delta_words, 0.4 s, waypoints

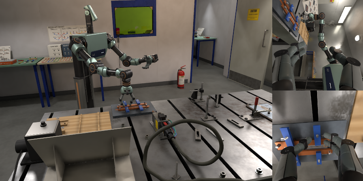R -93 615 1404, -3 100 1, -98 -3 -18, 32, tips 0 -25 145, 12 24 147, -12 24 147. L 58 412 1901, -52 4 -85, -8 -100 0, 64, tips 0 41 146, 12 -40 147, -12 -40 147. Base. Camera 707, -1 34 94, 100 4 0

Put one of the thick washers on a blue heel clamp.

R right 1 tipaway 0 open 4t500495501i500504501m500504501 L near 1 close 1t500499500i500500500m500500500 B500500500
